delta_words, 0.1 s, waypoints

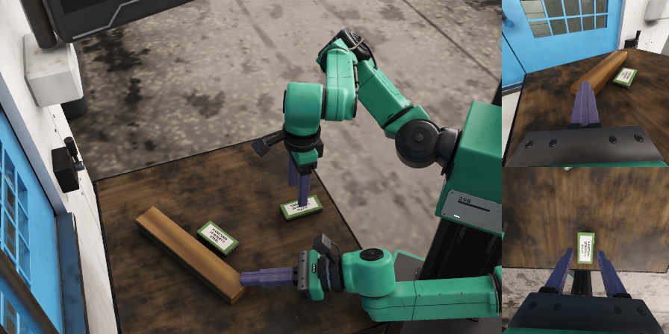R 66 778 682, -1 100 -1, -27 1 96, 47. L -38 806 494, -97 22 9, 9 0 100, 0. Camera 847, -3 72 70, 100 4 0

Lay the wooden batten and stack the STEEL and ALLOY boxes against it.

R right 8 down 10 away 2 ccw 3 tipright 1 L left 1 down 4 tipright 1 open 1
